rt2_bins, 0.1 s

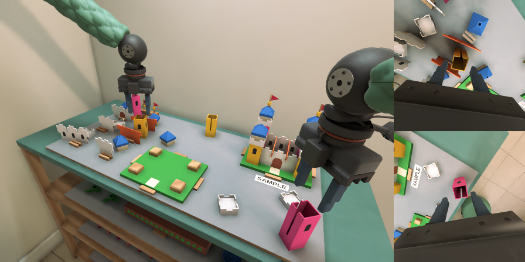R 603 -479 162, 0 0 -100, -74 -67 0, 53. L 772 85 122, 0 0 -100, 43 -90 0, 53. Base. Camera 258 -398 441, 78 37 -51, 46 -89 5

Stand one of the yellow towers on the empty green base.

0 128 128 124 128 128 128 132 128 128 128 128 128 128 132 128 128 128
